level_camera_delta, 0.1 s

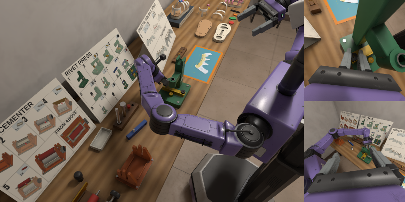R 378 443 792, -85 46 -24, -30 -6 95, 94. L 81 814 857, 56 78 28, 46 -1 -89, 22. Base. Camera 1649, 0 75 66, 100 0 0

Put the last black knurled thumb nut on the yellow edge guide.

R500500500 L505503502501500500490 B500500500
